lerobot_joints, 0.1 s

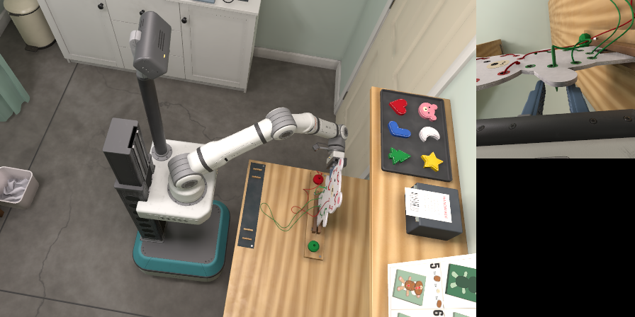R joints -26 61 70 -63 104 -133, 654 70 175, -6 -98 -17, 0 17 -99, 30. Torso joints 474. Base. Camera 239 -630 1615, 1 47 -89, 99 11 7
{"j1.pos": -25.5, "j2.pos": 60.7, "j3.pos": 70.3, "j4.pos": -63.1, "j5.pos": 104.3, "j6.pos": -133.4, "grip.pos": 28, "t1.pos": 473.8, "forward.pos": 0.0, "left.pos": 0.0, "turn_left.pos": 0.0}

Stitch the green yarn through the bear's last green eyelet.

{"j1.pos": -25.3, "j2.pos": 60.5, "j3.pos": 70.7, "j4.pos": -63.2, "j5.pos": 104.0, "j6.pos": -133.3, "grip.pos": 28, "t1.pos": 473.8, "forward.pos": 0.1, "left.pos": -0.1, "turn_left.pos": 0.0}
